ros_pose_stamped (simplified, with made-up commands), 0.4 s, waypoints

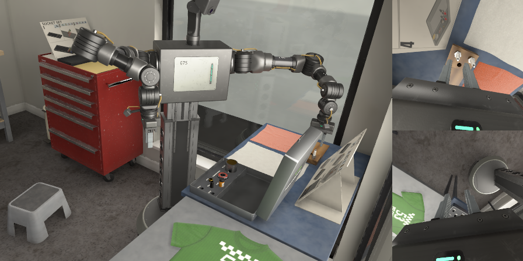R 399 -268 233, 0 0 -100, -100 0 0, 34. L 353 610 120, 0 0 -100, -66 -75 0, 27. Base. Camera 1596 -469 916, -84 28 -45, 29 96 7
right_pose: {position: {x: 0.3987, y: -0.2680, z: 0.2334}, orientation: {x: -0.708, y: 0.706, z: 0.000, w: 0.002}}
right_gripper: {position: 0.0337}
left_pose: {position: {x: 0.3529, y: 0.6104, z: 0.1200}, orientation: {x: -0.936, y: 0.351, z: 0.001, w: 0.001}}
left_gripper: {position: 0.0270}
base: {forward: 0.0000, left: 0.0000, turn_left: 0.000}

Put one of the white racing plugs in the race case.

right_pose: {position: {x: 0.3986, y: -0.2682, z: 0.2334}, orientation: {x: -0.708, y: 0.706, z: 0.000, w: 0.002}}
left_pose: {position: {x: 0.3532, y: 0.6095, z: 0.0625}, orientation: {x: -0.936, y: 0.352, z: 0.000, w: 0.001}}
